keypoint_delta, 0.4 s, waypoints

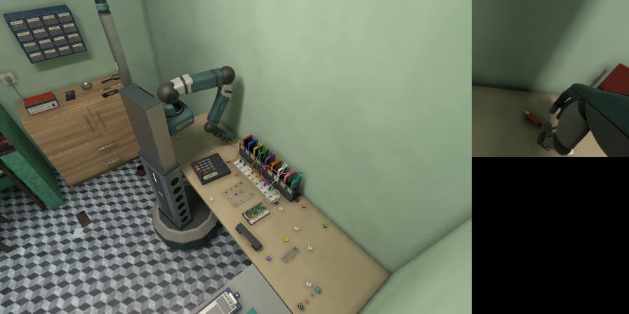R -46 1224 1325, -2 95 31, 100 0 8, 10, tips 17 29 107, 17 65 108, 6 43 74. Base. Camera 1249, 1 73 69, 100 -1 0

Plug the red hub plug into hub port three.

R506512532499503486489503491t500500500i500500500m500500500 B500500500
